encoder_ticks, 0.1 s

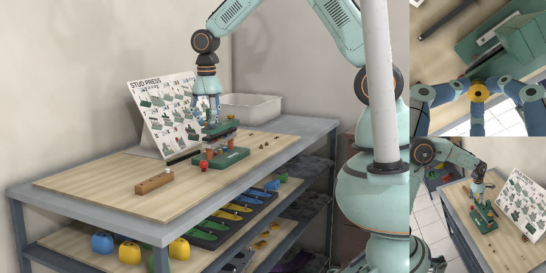R joints -11 19 103 -2 49 168, 453 91 155, 0 0 -100, -91 -42 0, 22, tips 0 -18 146, 16 10 146, -17 9 147. Torso joints 249. Base. Camera -269 1158 441, 55 -80 -25, -83 -56 -3
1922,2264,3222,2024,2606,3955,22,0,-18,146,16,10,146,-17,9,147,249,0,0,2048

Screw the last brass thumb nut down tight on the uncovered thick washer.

1920,2262,3224,2023,2607,3954,21,0,-19,147,17,11,146,-18,10,146,249,0,0,2048
